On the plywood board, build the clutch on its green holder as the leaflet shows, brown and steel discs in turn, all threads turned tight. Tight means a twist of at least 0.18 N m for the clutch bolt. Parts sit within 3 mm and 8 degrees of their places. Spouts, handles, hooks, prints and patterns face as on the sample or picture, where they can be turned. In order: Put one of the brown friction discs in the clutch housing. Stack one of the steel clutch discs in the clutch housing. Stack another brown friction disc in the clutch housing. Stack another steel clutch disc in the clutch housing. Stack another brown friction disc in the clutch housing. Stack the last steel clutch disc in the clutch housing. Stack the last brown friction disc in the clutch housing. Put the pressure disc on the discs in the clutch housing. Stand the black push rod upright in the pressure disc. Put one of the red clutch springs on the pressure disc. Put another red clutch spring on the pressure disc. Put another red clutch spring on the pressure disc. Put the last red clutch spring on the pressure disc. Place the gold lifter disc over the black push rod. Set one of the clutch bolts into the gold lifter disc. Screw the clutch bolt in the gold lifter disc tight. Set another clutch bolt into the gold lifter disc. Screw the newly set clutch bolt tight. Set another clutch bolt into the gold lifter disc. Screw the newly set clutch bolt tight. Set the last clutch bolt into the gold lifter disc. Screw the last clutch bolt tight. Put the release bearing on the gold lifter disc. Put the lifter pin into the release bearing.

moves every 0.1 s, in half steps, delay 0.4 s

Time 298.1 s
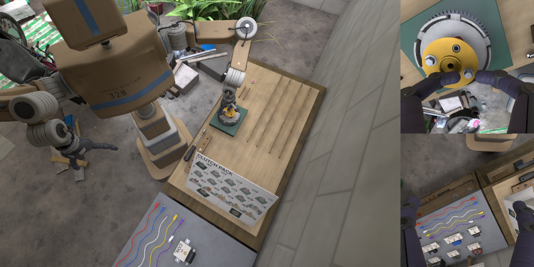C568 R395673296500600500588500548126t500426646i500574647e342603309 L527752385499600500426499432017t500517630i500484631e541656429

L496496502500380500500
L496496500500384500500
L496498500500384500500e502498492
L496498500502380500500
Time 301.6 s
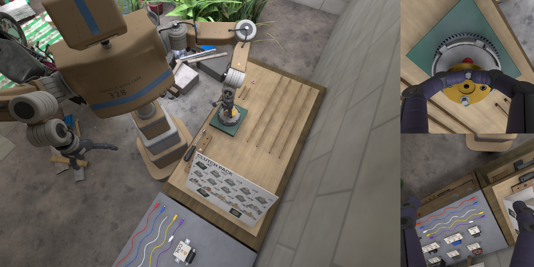C568 R395673296500600500588500548126t500426646i500574647e342603309 L527752384500600500463500593006t500513630i500491631e541659430

L496498500500608500500i500506496
L496498500500618500500t500495498i500507496e502492496
L496498500500620500500i500508496
L496498500500620500500t500494497i500509495
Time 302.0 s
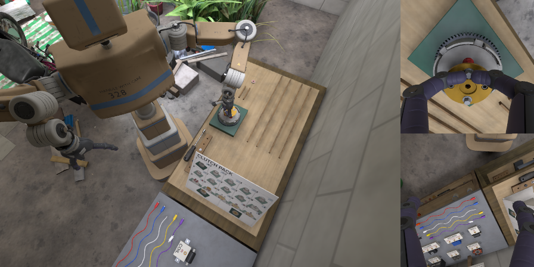C568 R395673296500600500588500548126t500426646i500574647e342603309 L527752384500600500468500595005t500513630i500492631e541660430

L498498500500624500500
L498498500500620500500t500493496i500510494
L498498500500622500500e500496494
L498498500500620500500t500492496i500512493
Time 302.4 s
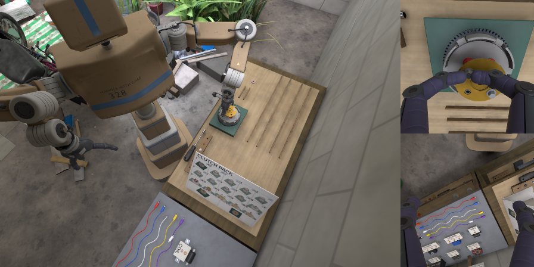C568 R395673296500600500588500548126t500426646i500574647e342603309 L526753384500600500556500583004t500513630i500492631e541659429

L498498498498622500500
L498498498498622500500t500491495i500514492e502492496
L498498498498622498500
L498496498500622498500t500490494i500515490
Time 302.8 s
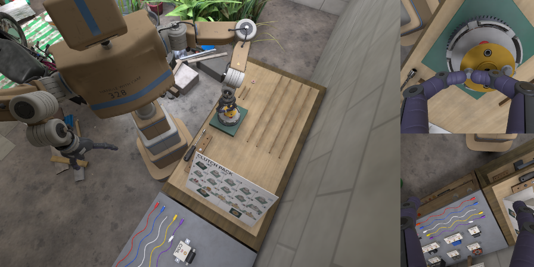C568 R395673296500600500588500548126t500426646i500574647e342603309 L526753385499600500599500510004t500512630i500492631e541658429

L498498498500622500500
L496498498500624500500
L496496498498620500500
L496498498500622500500e500492492
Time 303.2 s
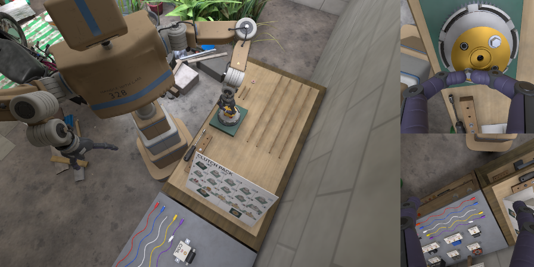C568 R395673296500600500588500548126t500426646i500574647e342603309 L527753385500600500572500431004t500512630i500491631e541657429

L496498498500622500500
L496496498500620500500
L496496498500624500500
L496498498498620500500e500492494
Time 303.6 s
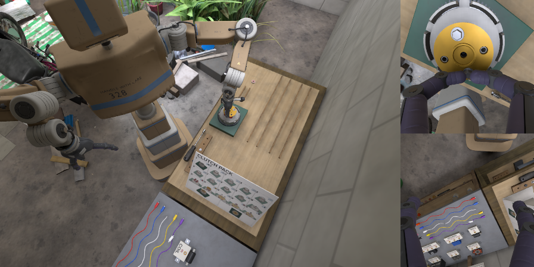C568 R395673296500600500588500548126t500426646i500574647e342603309 L527753385500600500493500400004t500512630i500491631e541657429

L496496498498622500500
L496496498500622500500
L496496498500598500500
L496496500500548500500
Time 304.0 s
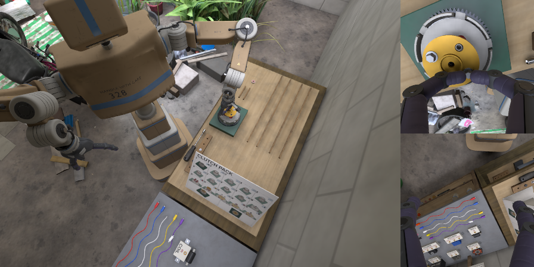C568 R395673296500600500588500548126t500426646i500574647e342603309 L527753385500600501426500433004t500512630i500491631e541656428

L496496500500514500500
hold
hold
L496496500500498500500t500495497i500508496
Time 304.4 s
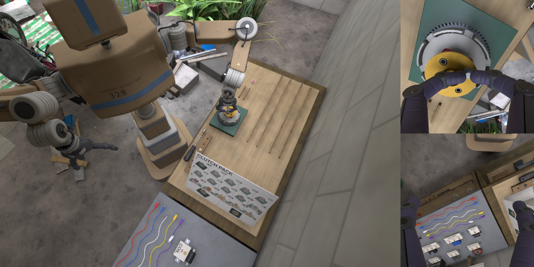C568 R395673296500600500588500548126t500426646i500574647e342603309 L527753384500600500401500512004t500512630i500491631e541655428

L496496500500494500500t500500499i500501500
L496496500500482500500t500502500i500498500
L496498500500466500500t500505500i500496500
L496498502500434500500i500493499
L498498504500402500500
